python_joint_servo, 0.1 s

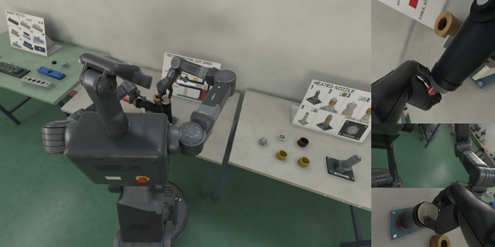R joints 93 32 -102 80 131 -72 -82, 451 -92 227, 1 -1 -100, -52 86 -1, 17, tips 16 24 124, 15 70 125, 7 43 65, -10 41 58, -21 40 53. L joints 47 21 -54 89 18 -87 15, 539 146 112, -1 46 -89, -91 36 20, 23, tips 15 -26 124, 20 -64 125, 4 -65 125, -13 -60 121, -27 -62 110. Torso joints 382. Base. Camera -331 -190 996, 61 -2 -79, 0 -100 3
right.servo_j([1.624, 0.556, -1.778, 1.401, 2.282, -1.262, -1.438])
right.gripper.move(0.017)
right.move_thumb(0.016, 0.024, 0.124)
right.move_index(0.015, 0.070, 0.125)
right.move_middle(0.007, 0.043, 0.065)
right.move_ring(-0.010, 0.041, 0.058)
right.move_little(-0.021, 0.040, 0.053)
left.servo_j([0.824, 0.369, -0.945, 1.551, 0.321, -1.524, 0.268])
left.gripper.move(0.023)
left.move_thumb(0.015, -0.026, 0.124)
left.move_index(0.020, -0.064, 0.125)
left.move_middle(0.004, -0.065, 0.125)
left.move_ring(-0.013, -0.060, 0.121)
left.move_little(-0.027, -0.062, 0.110)
torso.move(0.382)
base.move(0.000, 0.000, 0.000)

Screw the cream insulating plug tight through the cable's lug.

right.servo_j([1.685, 0.689, -1.863, 1.621, 2.182, -0.911, -0.982])
right.gripper.move(0.002)
right.move_thumb(0.019, 0.055, 0.113)
right.move_index(0.020, 0.039, 0.114)
right.move_middle(0.007, 0.043, 0.064)
right.move_little(-0.021, 0.040, 0.052)
left.servo_j([0.825, 0.368, -0.944, 1.550, 0.323, -1.523, 0.269])
left.gripper.move(0.009)
left.move_thumb(0.017, -0.054, 0.114)
left.move_index(0.020, -0.045, 0.118)
left.move_middle(0.005, -0.060, 0.123)
left.move_ring(-0.012, -0.059, 0.121)
torso.move(0.383)
